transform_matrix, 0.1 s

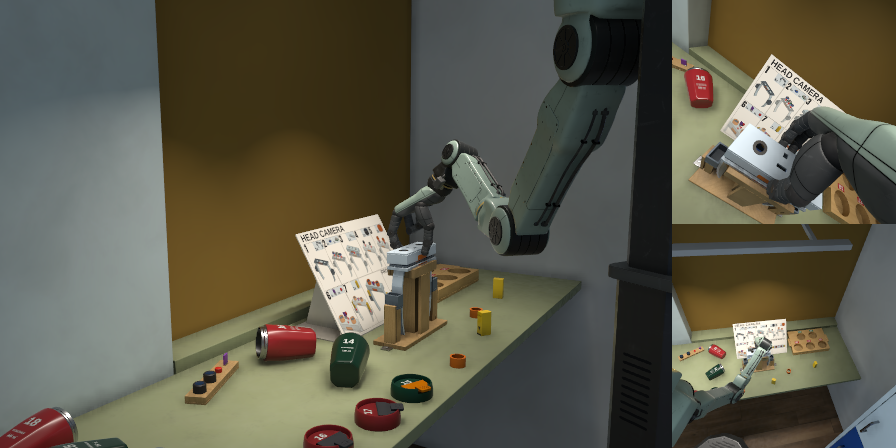R 713 -69 1007, -4 0 -100, 86 51 -3, 50, tips 19 20 149, 30 90 150, 8 90 150, -13 52 67. Base. Camera -663 826 1327, 89 -44 -16, -44 -90 -1
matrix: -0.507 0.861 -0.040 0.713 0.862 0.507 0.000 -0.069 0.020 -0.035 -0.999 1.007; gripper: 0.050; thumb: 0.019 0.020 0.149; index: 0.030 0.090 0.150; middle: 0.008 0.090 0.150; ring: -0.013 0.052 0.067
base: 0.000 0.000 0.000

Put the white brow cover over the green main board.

matrix: -0.506 0.861 -0.049 0.712 0.862 0.507 0.002 -0.069 0.026 -0.041 -0.999 1.004; gripper: 0.035; thumb: 0.021 0.041 0.145; index: 0.030 0.079 0.148; middle: 0.007 0.079 0.147; ring: -0.013 0.051 0.068
